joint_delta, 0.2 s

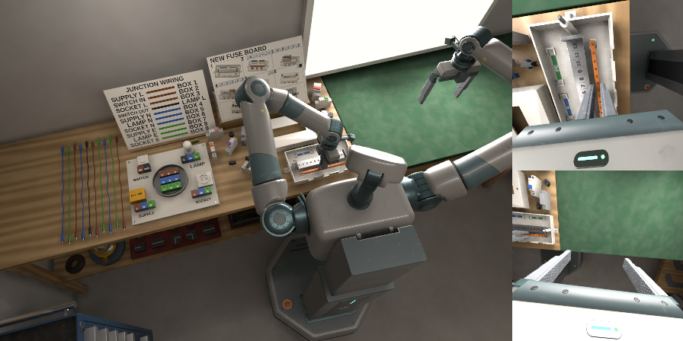R joints -4 120 25 112 -54 96 -148, 416 -452 351, 0 0 -100, 0 -100 0, 128. L joints 109 4 -114 124 -85 61 30, 382 -44 38, -1 0 -100, -100 -8 1, 14. Torso joints 617. Base. Camera -303 347 1408, 46 -6 -88, -19 -98 -3

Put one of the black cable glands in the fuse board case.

L558513542444607531560500 B500500500
